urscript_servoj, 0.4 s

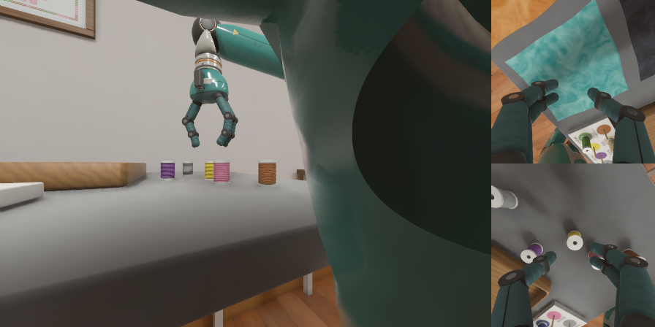R joints 137 86 -74 110 -67 103 28, 476 -249 92, -1 0 -100, -87 -49 1, 51, tips 0 -35 145, 12 33 146, -12 34 146. L joints 129 92 -68 74 -81 113 -36, 549 456 121, 1 -1 -100, 63 -77 1, 43, tips 0 31 145, 12 -30 146, -12 -30 147. Torso joints 241. Base. Head -43 0. Camera 149 -61 38, 74 -68 0, -68 -74 0
servoj([2.3952, 1.5020, -1.2875, 1.9211, -1.1677, 1.7936, 0.4917]) # right
rq_move(152) # right
set_thumb([0.000, -0.035, 0.145]) # right
set_index([0.012, 0.033, 0.146]) # right
set_middle([-0.012, 0.034, 0.146]) # right
servoj([2.2598, 1.5988, -1.1799, 1.2935, -1.4165, 1.9680, -0.6265]) # left
rq_move(167) # left
set_thumb([0.000, 0.031, 0.145]) # left
set_index([0.012, -0.030, 0.146]) # left
set_middle([-0.012, -0.030, 0.147]) # left
set_torso([0.241])
set_base([0.000, 0.000, 0.0000])
set_head([-0.7431, -0.0008])

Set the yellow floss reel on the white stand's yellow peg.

servoj([2.3843, 1.5081, -1.2896, 1.9310, -1.1753, 1.7843, 0.4909]) # right
rq_move(154) # right
set_thumb([0.000, -0.034, 0.145]) # right
set_index([0.012, 0.032, 0.146]) # right
set_middle([-0.012, 0.033, 0.146]) # right
